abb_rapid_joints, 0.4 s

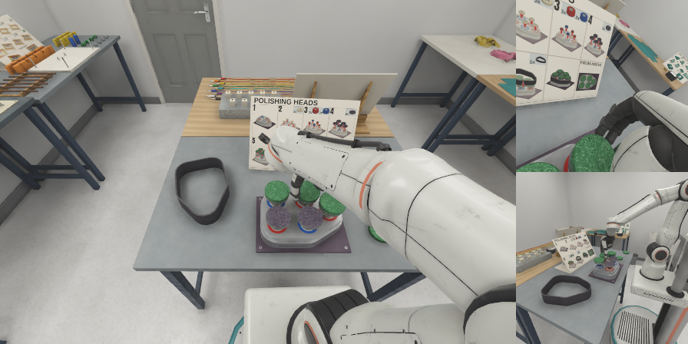R joints -15 -15 138 -62 64 82, 448 -22 141, 0 0 -100, 52 -85 0, 75, tips 21 16 177, 34 113 178, 9 112 178, -15 61 79, -31 59 72. Torso joints 528. Base. Camera 19 154 713, 66 -2 -75, -3 -100 0
MoveAbsJ [-15.0,-15.5,138.0,-62.3,64.4,81.8], vmax, fine, tool0;
g_MoveTo 75.4;
Set_thumb [20.9,15.8,176.8];
Set_index [33.9,112.9,178.0];
Set_middle [8.8,112.1,178.5];
Set_ring [-14.6,61.1,79.4];
Set_little [-31.3,59.5,72.2];
Set_torso [528.3];
Set_base [0.0,0.0,0.0];

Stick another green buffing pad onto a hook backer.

MoveAbsJ [-14.7,-15.4,137.7,-61.7,64.7,81.0], vmax, fine, tool0;
g_MoveTo 83.1;
Set_thumb [20.9,11.0,176.8];
Set_index [34.7,118.2,178.0];
Set_middle [8.9,118.0,178.5];
Set_ring [-14.8,60.8,80.2];
Set_little [-31.0,58.9,73.2];
Set_base [-0.1,-0.1,0.0];
